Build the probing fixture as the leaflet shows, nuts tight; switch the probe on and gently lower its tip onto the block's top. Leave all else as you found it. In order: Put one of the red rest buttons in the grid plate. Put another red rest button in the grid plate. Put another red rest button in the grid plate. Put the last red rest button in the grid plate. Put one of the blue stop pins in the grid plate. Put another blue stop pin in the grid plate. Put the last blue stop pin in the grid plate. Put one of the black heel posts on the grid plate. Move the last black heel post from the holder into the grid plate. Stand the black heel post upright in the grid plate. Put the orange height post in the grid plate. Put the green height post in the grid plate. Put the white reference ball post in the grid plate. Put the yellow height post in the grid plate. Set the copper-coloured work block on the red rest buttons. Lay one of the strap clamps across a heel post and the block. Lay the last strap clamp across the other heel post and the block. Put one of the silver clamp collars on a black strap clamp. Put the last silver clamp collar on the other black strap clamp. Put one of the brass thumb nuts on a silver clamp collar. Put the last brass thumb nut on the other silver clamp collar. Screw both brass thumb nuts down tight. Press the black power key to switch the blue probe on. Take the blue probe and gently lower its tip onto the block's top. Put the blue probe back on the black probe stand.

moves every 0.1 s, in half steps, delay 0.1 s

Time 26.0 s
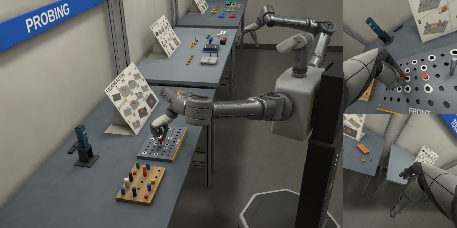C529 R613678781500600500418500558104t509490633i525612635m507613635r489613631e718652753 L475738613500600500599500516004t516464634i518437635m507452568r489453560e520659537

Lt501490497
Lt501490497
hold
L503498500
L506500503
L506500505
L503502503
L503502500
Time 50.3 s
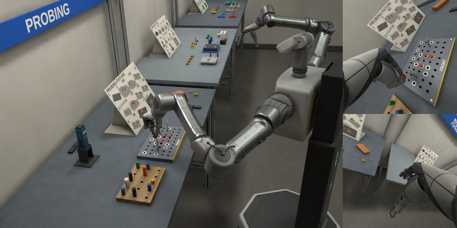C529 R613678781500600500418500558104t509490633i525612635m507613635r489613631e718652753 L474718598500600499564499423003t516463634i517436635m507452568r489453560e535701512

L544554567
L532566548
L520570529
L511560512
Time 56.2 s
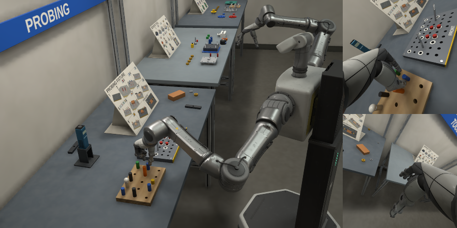C529 R613677781500600500418500558104t509490633i525612635m507613635r489613631e718652753 L462734564500600500563500423016t515472634i516426636m507453580r489457571e549711503

L503518500
L501516499t500499500i500503499
L501510499t501496501i501507500
L503506500t501493501i500506500
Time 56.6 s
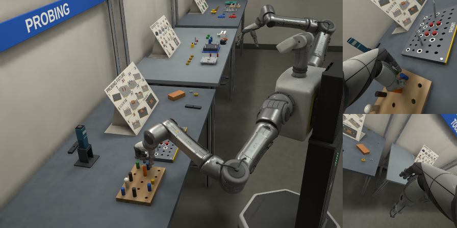C529 R613677781500600500418500558104t509490633i525612635m507613635r489613631e718652753 L462738564500600500563500423014t515471634i516429635m507453580r489457571e550713503

Lt500496500i500505500
Lt501495500i500505500
Lt500497499i500504499
Lt501493498i501507498m500500498r500500498
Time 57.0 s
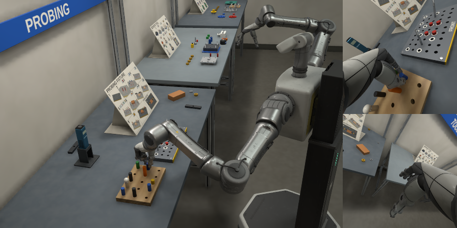C529 R613677781500600500418500558104t509490633i525612635m507613635r489613631e718652753 L462738564500600500563500423005t516465635i517435636m507453580r489457571e550713503

Lt500498499i500503499m500500501r500500501
Lt500494499i501506499m500500499r500500499
L503496500t501490497i502510497m500500497r500500497
L503484500t501488497i502512497r500500497
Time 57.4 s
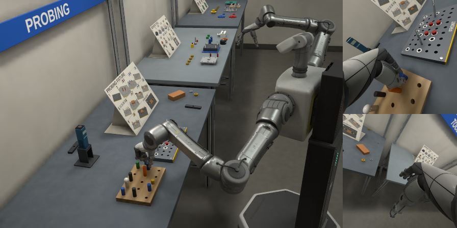C529 R613677781500600500418500558104t509490633i525612635m507613635r489613631e718652753 L462738564500600500563500423004t516464634i517436636m507453579r489457571e550713503

L501468501t501488496i502512496m500500497r500500497
L502450513t501489497m500500497r500500497
L504436528t501489497m500500497
L508432553t501490497i501510496m500500497r500500497
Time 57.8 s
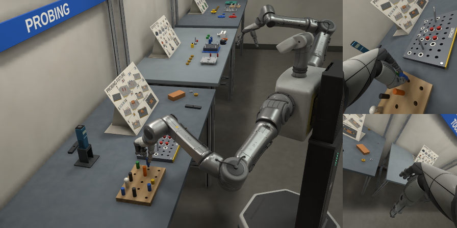C529 R613677781500600500418500558104t509490633i525612635m507613635r489613631e718652753 L462729567500600500563500423003t516464634i517437635m507453574r489456566e547708504

L512438579t501489497i501510497m500500497r500499497
L512450594t501490497i501509497m500500497
L512464600t501488497i502510497m500500497r500499497
L514478604t501489497m500500497r500499498
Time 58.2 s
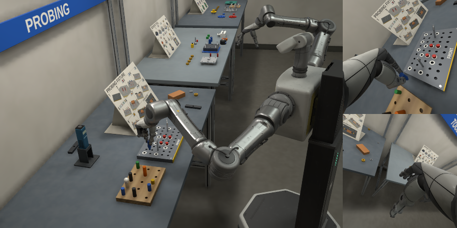C529 R613678781500600500418500558104t509490633i525612635m507613635r489613631e718652753 L465718586500600499564499423003t516464634i517437636m507452571r489455562e538699510

L515490605t501490497m500499497
L514510604t501490497i501510497r500499499
L512530597t501491497i501509497r500499499
L509552576t501492498
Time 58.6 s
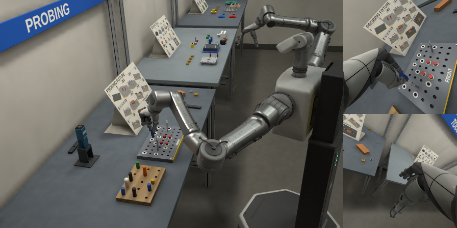C529 R613678781500600500418500558104t509490633i525612635m507613635r489613631e718652753 L467720609500600499564499423004t516464634i517437636m507451568r489454561e528700521

L508566551t501492498i501508497
L505562524i501509497
L503546508t501490497
L503524500t501489497i501510497
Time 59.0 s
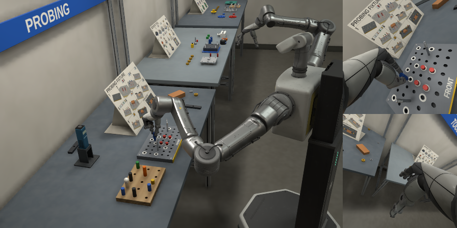C529 R613677781500600500418500558104t509490633i525612635m507613635r489613631e718652753 L468733616500600499564499423004t516464634i517437635m507451568r489454560e527709524

L503506500t502488497i502511497
Lt501489497
Lt501490497
Lt501491498i501509497
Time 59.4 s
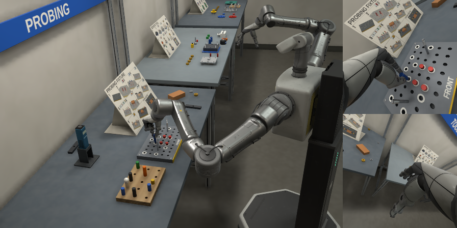C529 R613678781500600500418500558104t509490633i525612635m507613635r489613631e718652753 L468734616500600500563500423003t516464634i517437636m507452568r489454560e527709524

Lt501493498i501507497
Lt501495499i501506498m500500501r500500501
Lt501495499i501505499m500501502r500501502
Lt501493498i501507498m500501503r500501503
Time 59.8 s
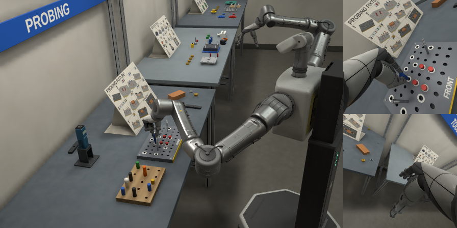C529 R613678781500600500418500558104t509490633i525612635m507613635r489613631e718652753 L468734616500600500563500423004t516464635i517436636m507452569r489454561e527709524

L501500501t501492497i501509497m500500501r500500501
L503500503t501493498i500507498
L501502501t501494498i500506498
L503502500t501490497i501509497
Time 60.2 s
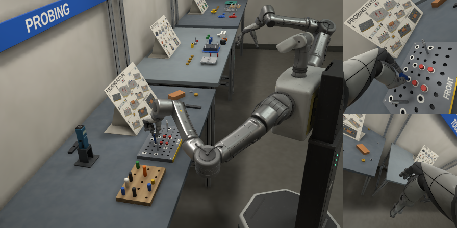C529 R613678781500600500418500558104t509490633i525612635m507613635r489613631e718652753 L468734617500600500563500423004t516464634i517436636m507452570r489454562e527710525

L501504499i502510496m500500499r500500499
L501506499t502489497i502511496
L501512499r500499499
L501516499t501491498i501508498m500500499
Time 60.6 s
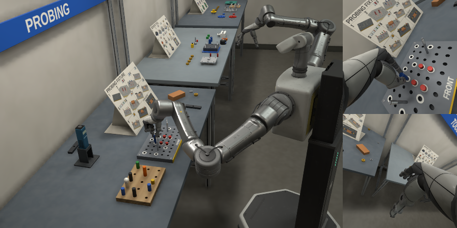C529 R613678781500600500418500558104t509490633i525612635m507613635r489613631e718652753 L468736616500600500563500423003t516464634i517437635m507452569r489454561e528711524

L501514499t500497499i500503499m500499500r499500500
L503506500t500501500i500499500m500500501r500501501
Lm500500501
Lt500501500i500499500
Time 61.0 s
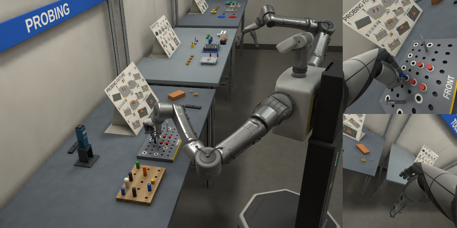C529 R613678781500600500418500558104t509490633i525612635m507613635r489613631e718652753 L468738617500600500563500423006t516465634i517435635m507452570r489454562e528712524

Lt500501500
Lt500503500i500498500
hold
Lt500501500i500497500m500501501r500500501
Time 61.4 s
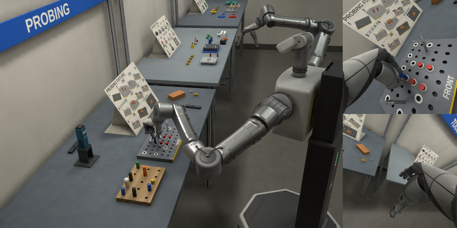C529 R613678781500600500418500558104t509490633i525612635m507613635r489613631e718652753 L468738617500600500563500423009t516468634i517434635m507452570r489454562e528712524

Li499498500m500499503r500501505
L501500499i499498500m500501507r500501506
Lm499500505r500501506
Lm499499504r500501504
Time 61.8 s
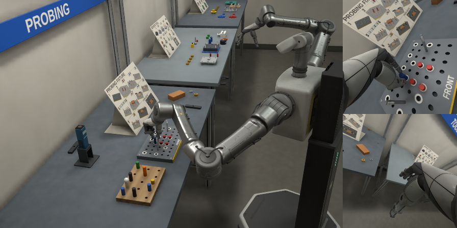C529 R613678781500600500418500558104t509490633i525612635m507613635r489613631e718652753 L468738617500600500563500423010t516468634i516431636m507453575r489455568e528712524

L501486499t500503500i500497500m500500502r500501503
L501468499t500504500i500497500m500500502
L500446492m500500502
L495430476m500500502r500500501
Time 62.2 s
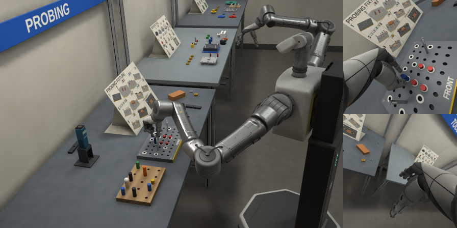C529 R613678781500600500418500558104t509490633i525612635m507613635r489613631e718652753 L468732616500600500563500423015t515471634i517428636m507452578r489456571e527709524

L486432450e505460480
L476448422e518468468
L470468402m500501501e529470459
L469480397
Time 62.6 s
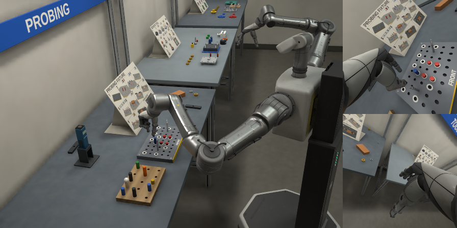C529 R613677781500600500418500558104t509490633i525612635m507613635r489613631e718652753 L463721601500600500563500423015t515471634i517428636m507452579r489456571e531700517

L469488394
L468494395
L468498395
L469502397
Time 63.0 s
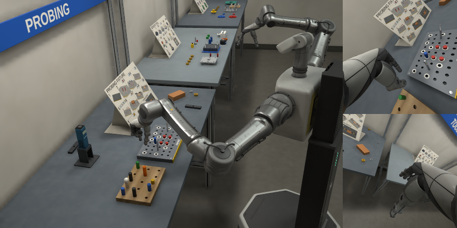C529 R613677781500600500418500558104t509490633i525612635m507613635r489613631e718652753 L456719578500600501563501423015t515471634i517428636m507453580r489456571e538697509

L469506397
L469508397
L469510394
L469512397
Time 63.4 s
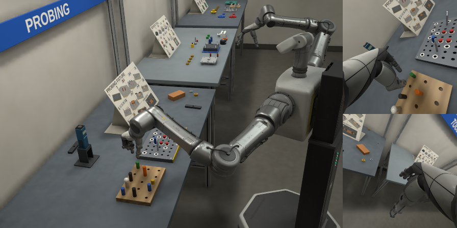C529 R613677781500600500418500558104t509490633i525612635m507613635r489613631e718652753 L448721555500600501563501423015t515471634i517428636m507453580r489456571e541698507

L469516397
L469518397
L471524404
L475528415
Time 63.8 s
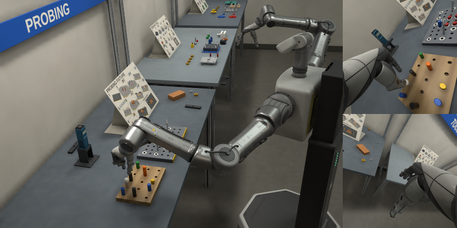C529 R613677781500600500418500558104t509490633i525612635m507613635r489613631e718652753 L441726532500600501563501423015t515471634i517428636m507453580r489456571e539697509

L483534436
L491536468
L498528490
L501512499
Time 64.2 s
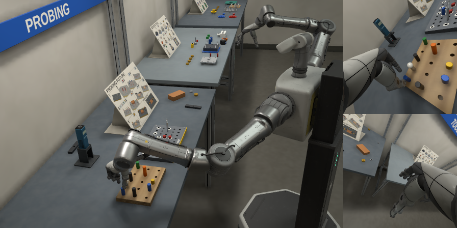C529 R613677781500600500418500558104t509490633i525612635m507613635r489613631e718652753 L439733523500600501563500423015t515471634i517428636m507453580r489456571e536699511

hold
hold
hold
hold
hold
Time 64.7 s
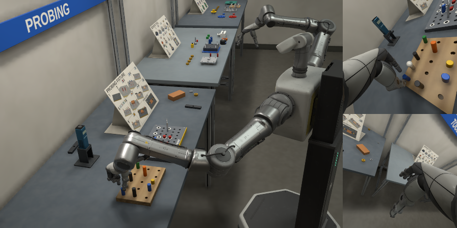C529 R613677781500600500418500558104t509490633i525612635m507613635r489613631e718652753 L438734523500600500563500423015t515471634i517428636m507453580r489456571e537699511

hold
L503496503
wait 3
L504506501
L504514504
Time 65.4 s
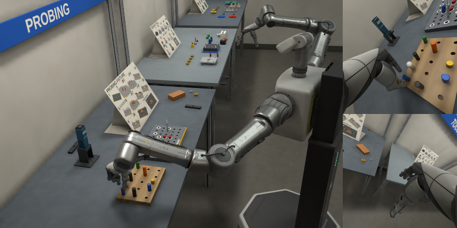C529 R613677781500600500418500558104t509490633i525612635m507613635r489613631e718652753 L438734523500600500563500423015t515471634i517428636m507453580r489456571e537700511

L503518503
L503516500t500498500i499502500
L503510500t501495500i500505500
L503504503i500506500
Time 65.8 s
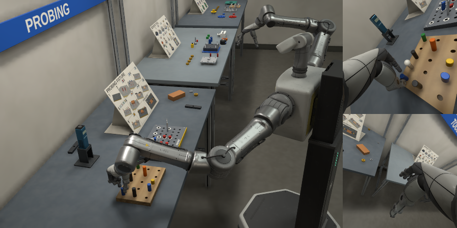C529 R613677781500600500418500558104t509490633i525612635m507613635r489613631e718652753 L439738524500600500563500423014t515471634i516428636m507453580r489456571e537702511

Lt501496500i501506500
L503498500t501496500i501505500
hold
Lt500498500
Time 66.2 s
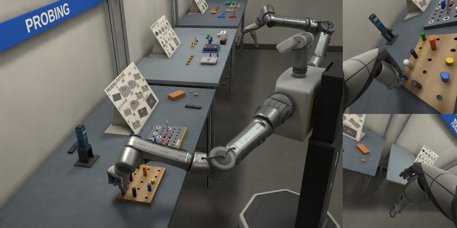C529 R613677781500600500418500558104t509490633i525612635m507613635r489613631e718652753 L439738524500600500563500423005t516465634i517435636m507453580r489456571e537702511

Lt500497499i500505498r500500499
Lt500493498i501510497m500500497r500500497
L503496500t501489497i502512496
L503484500t501489497i502510497m500500496r500500497
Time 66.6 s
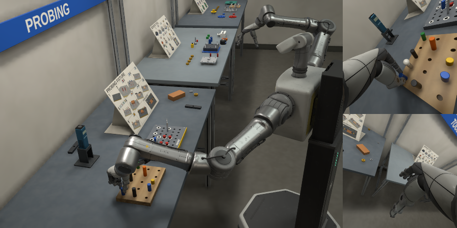C529 R613677781500600500418500558104t509490633i525612635m507613635r489613631e718652753 L439738524500600500563500423004t516465634i517437635m507453578r489456570e537702511

L503466500t501488497i502510497m500500497r500500497
L504444504t501488497m500500497r500500497
L506426511t501488497m500500497r500500497
L515422538t501490497m500500497r500499497
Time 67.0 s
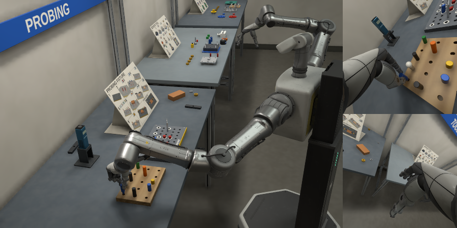C529 R613677781500600500418500558104t509490633i525612635m507613635r489613631e718652753 L439730524500600500563500423003t516464634i518437636m507453574r489456566e537697511

L523428567t501491497m500500497r500499497
L530444586t501492497i501509497m500500497r500499497e515484487
L533460595t501492498i501508498m500500497r500499497e509488490
L533474600i501508497m500499497
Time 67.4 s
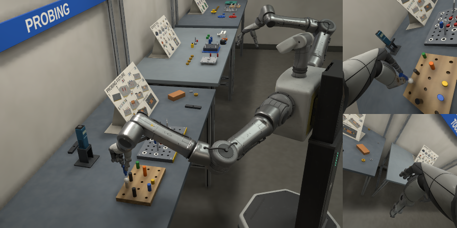C529 R613677781500600500418500558104t509490633i525612635m507613635r489613631e718652753 L444716540500600499564499423003t516465634i518437636m507453571r489455562e539693508

L533482603t501489497i501510497r500499499
L535488604t501489497r500499499
L535492604t501490497i501509497
L536498603t501491497
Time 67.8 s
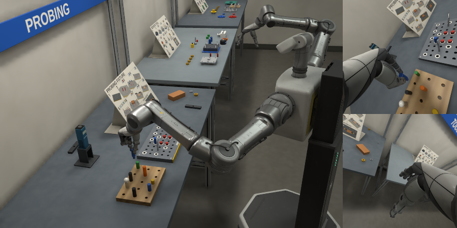C529 R613677781500600500418500558104t509490633i525612635m507613635r489613631e718652753 L451713562500600499564499423004t516464634i517437636m507452568r489454560e539693508

L535502604i501508497
L535504604t501492498
L533508603t501490497i501509497
L533512603t501489497i501510497
